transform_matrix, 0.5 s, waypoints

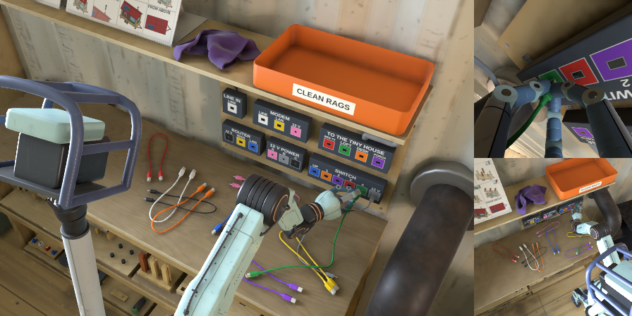R 719 -135 140, 88 -47 -5, 23 35 91, 3, tips 0 -12 146, 3 2 143, -10 8 147. Base. Camera -353 -337 1298, 61 37 -70, 51 -86 0
matrix: 0.412 0.232 0.881 0.719 0.812 0.346 -0.471 -0.135 -0.414 0.909 -0.046 0.140; gripper: 0.003; thumb: 0.000 -0.012 0.146; index: 0.003 0.002 0.143; middle: -0.010 0.008 0.147
base: 0.000 0.000 0.000

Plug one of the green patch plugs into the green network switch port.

matrix: 0.316 0.183 0.931 0.715 0.857 0.367 -0.362 -0.139 -0.408 0.912 -0.040 0.140; gripper: 0.025; thumb: 0.000 -0.021 0.147; index: 0.017 0.010 0.147; middle: -0.018 0.010 0.146
